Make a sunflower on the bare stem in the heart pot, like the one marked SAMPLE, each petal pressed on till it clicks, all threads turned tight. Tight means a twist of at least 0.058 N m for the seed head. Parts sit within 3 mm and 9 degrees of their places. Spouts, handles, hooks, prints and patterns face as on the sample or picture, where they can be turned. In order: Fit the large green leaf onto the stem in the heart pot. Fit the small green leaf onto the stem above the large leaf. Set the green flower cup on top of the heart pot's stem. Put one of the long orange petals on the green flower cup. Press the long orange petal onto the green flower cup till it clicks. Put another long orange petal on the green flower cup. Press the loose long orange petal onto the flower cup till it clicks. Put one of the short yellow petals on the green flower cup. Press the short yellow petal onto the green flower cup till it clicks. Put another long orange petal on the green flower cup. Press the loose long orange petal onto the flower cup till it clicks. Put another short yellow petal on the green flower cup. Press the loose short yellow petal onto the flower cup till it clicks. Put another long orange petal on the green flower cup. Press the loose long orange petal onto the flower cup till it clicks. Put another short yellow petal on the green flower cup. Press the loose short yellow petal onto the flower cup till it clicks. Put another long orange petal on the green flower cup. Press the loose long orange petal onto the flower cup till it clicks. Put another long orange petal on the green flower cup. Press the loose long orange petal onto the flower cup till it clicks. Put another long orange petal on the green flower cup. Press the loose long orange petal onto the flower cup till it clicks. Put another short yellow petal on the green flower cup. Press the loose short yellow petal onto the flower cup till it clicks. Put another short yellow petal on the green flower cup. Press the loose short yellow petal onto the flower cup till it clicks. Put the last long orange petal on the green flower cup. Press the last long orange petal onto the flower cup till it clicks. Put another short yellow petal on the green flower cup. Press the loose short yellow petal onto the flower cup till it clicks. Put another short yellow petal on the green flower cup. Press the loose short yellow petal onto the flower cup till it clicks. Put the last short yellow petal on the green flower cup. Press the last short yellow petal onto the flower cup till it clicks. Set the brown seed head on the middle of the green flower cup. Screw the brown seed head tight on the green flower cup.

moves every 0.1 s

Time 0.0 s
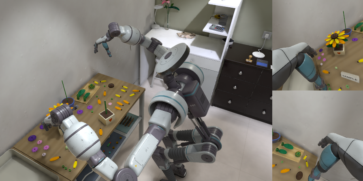C540 R432731641499600500412499548119t521486652i530630654m506630655e540736680 L387753454500600500588500452119t521513652i530370654m506370654e484757379

hold
R500498500 L500499500
R500495500e502493500 L500495500e500496500
R501490500e504486500 L500490500e500491500
R501484500e505481499 L501485500e501486500
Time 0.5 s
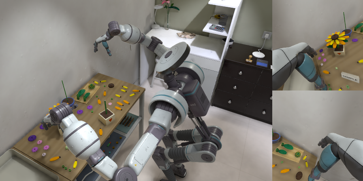C540 R432728641499600500412500548119t521486652i530630654m506630655e541733680 L386750454500600500588500452119t521513652i530370654m506370654e484755379

R501481499e505478499 L501481500e501482499
R500478499e504476498 L500477500e501478499
R500475500e503474498 L500475500e501475499
R500473500e503472498 L500474500e503472498
R501476500e504474498 L500476499e503474498
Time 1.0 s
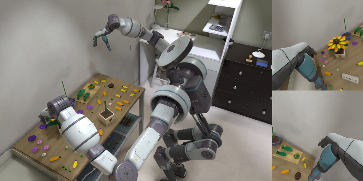C540 R432715641499600500412499548119t521486652i530630654m506630655e542720678 L387737454500600500588500452119t521513652i530370654m506370654e485742379

R500477500500500501500e504475498 L500477499500500501500e503475498
R500476500e504474498 L500475500e503474498
R500476500e503474498 L500477501e502474499
R500477500e503475498 L500477500e501475499
R500481500e502478498 L500481500e502479499
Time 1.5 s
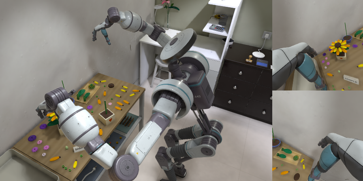C540 R432703641499600500412499548119t521486652i530630654m506630655e544706677 L387725453499600500588501452119t521514652i530370654m506370654e486728378

R500480500e503478498 L500480500e502477499
R500476500e503475498 L500477500e502474499
R500475500e503473497 L500475500e503472498
R501476500e504473498 L501476500e503472498
R501478500e504475498 L500477500e503474498
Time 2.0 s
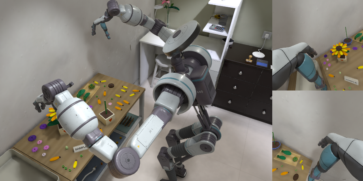C540 R433690641499600500412499548119t521486652i530630654m506630655e546693676 L387713453499600500588501452119t521514652i530370654m506370654e487714377

R500478500e503476497 L500478500e503474498
R500476500e504474497 L500476500e505471497
R500476500501500501500e505472497 L500476499e506469497
R501475500e506471497 L500476499501500501500e507466496
R501478500e505474496 L501478500e507467496
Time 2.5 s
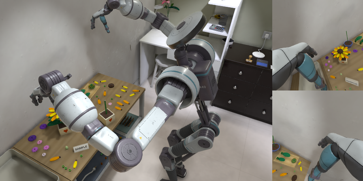C540 R433677641498600501412498548119t521486652i530630654m506630655e548678675 L387700453498600501588502452119t521513652i530370654m506370654e489697376

R501479499e505475496 L501479500e507464496
R500479499e505474495 L500478500e508460496
R500479500e506473494 L500479500e511451495
R500477500e507470493 L500477500e516437494
R500478500e508470493 L500479498e518430495
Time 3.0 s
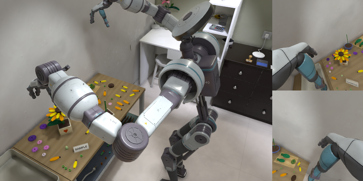C540 R432666640498600501412498548119t521486652i530630654m506630655e551664672 L387688453498600501588502452119t521514652i530370654m506370654e495672373

R501483501e507475493 L500485498e514441498
R500490501499500499500e507480493 L499489501500500500500e508454501
R497494501e508481492 L497493502500500499500e506459502
R496499501e505488494 Le503473502
R497504501500500500500 L498502501
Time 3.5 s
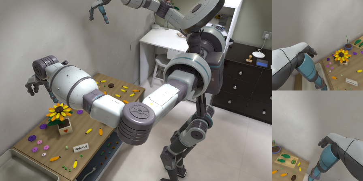C540 R432662641499600500412499548119t521486652i530630654m506630655e555653668 L387684453500600500588500452119t521514652i530370654m506370654e500645373

R499507501 L499505500499500500500
hold
L500494500
R502496499500500500500
B501500502
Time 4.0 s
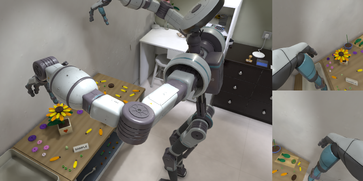C540 R432663641499600500412500548119t521486652i530630654m506630655e554654668 L387685454500600499588500452119t521514652i530370654m506370654e500645374

B506499513
B514497530
B522496546
B526495553
B524496548
